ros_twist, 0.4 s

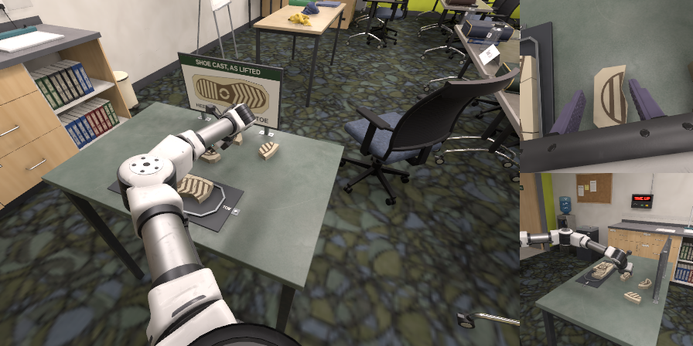R 957 73 44, 37 59 -72, 84 -54 -1, 62. Base. Head -9 44. Camera 251 -13 579, 71 -11 -69, -16 -99 0

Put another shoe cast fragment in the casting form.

twist: {linear: {x: 0.004, y: 0.004, z: -0.032}, angular: {x: 0.12, y: -0.06, z: -0.02}}
gripper: {position: 0.062}
cmd_vel: {linear: {x: 0.000, y: 0.000}, angular: {z: 0.000}}
head: {pan: 0.00, tilt: 0.00}
